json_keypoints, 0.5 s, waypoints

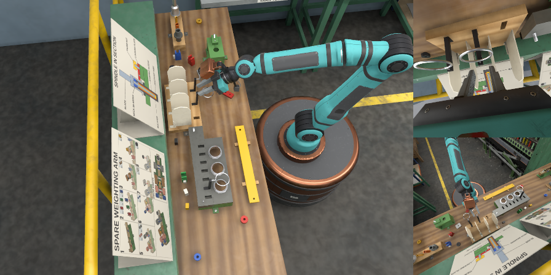R 530 -296 959, 77 -34 -54, 40 92 0, 32. Camera 975 458 2227, -24 -38 -89, -85 53 0
{"arm": {"points": [436.9, -255.6, 1023.4, 519.1, -319.9, 958.7, 539.9, -272.4, 958.7]}}

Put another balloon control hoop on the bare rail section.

{"arm": {"points": [455.8, -263.2, 997.7, 538.0, -328.4, 933.9, 559.2, -281.1, 934.0]}}
